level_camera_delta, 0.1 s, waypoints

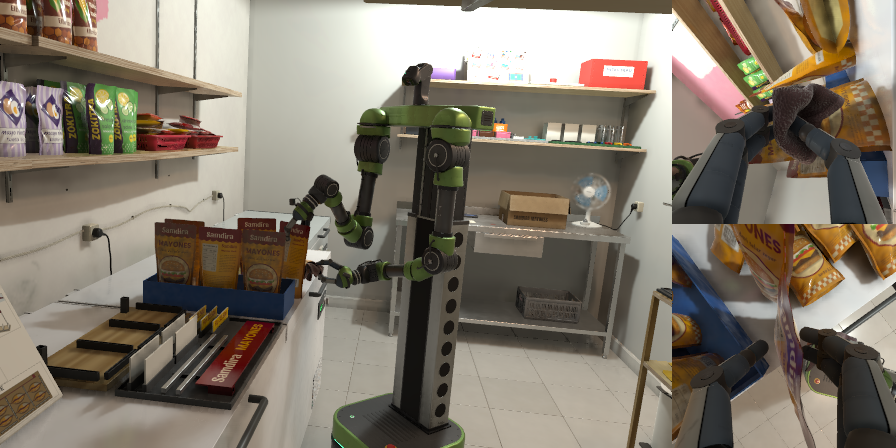R -142 402 1999, -33 91 26, 62 0 78, 34, tips 0 -26 145, 12 25 146, -12 25 146. L -39 536 2081, -95 -32 -2, -27 80 -53, 0, tips 0 11 145, 12 -7 147, -12 -5 147. Base. Camera 1477, 1 17 99, 100 -6 0

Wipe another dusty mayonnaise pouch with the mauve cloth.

R500503499500496500501t500500500i500500500m500501500 L500500500500500500499t500478488i500520489m500518491 B500500500
